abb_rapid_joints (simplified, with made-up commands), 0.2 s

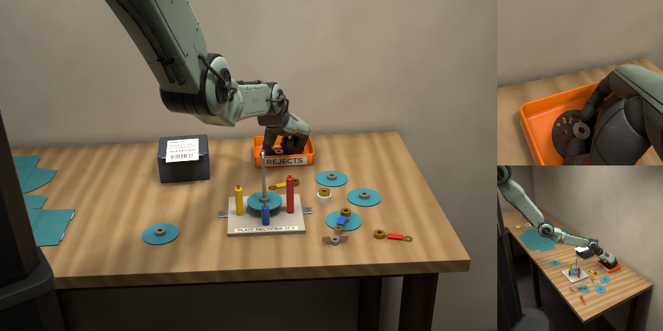R joints -36 27 44 -7 -31 39, 619 418 855, -4 31 -95, 99 14 0, 17, tips 23 30 129, 23 80 131, 8 53 82, -14 48 74. Torso joints 840. Base. Camera -135 -673 1528, 46 76 -47, 84 -54 -5
MoveAbsJ [-36.0,27.3,44.2,-7.2,-31.3,39.1], v10, fine, tool0;
g_MoveTo 17.2;
Set_thumb [22.6,30.3,128.8];
Set_index [23.1,79.8,130.9];
Set_middle [8.1,53.4,82.0];
Set_ring [-13.5,48.4,74.5];
Set_torso [840.4];
Set_base [0.0,0.0,0.0];

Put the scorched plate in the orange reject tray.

MoveAbsJ [-36.0,25.2,51.4,-6.4,-36.4,38.0], v150, fine, tool0;
g_MoveTo 15.0;
Set_thumb [22.6,32.9,128.7];
Set_index [23.0,80.7,130.9];
Set_middle [8.1,52.8,88.7];
Set_ring [-13.5,48.4,78.7];
Set_base [-0.1,0.0,0.0];
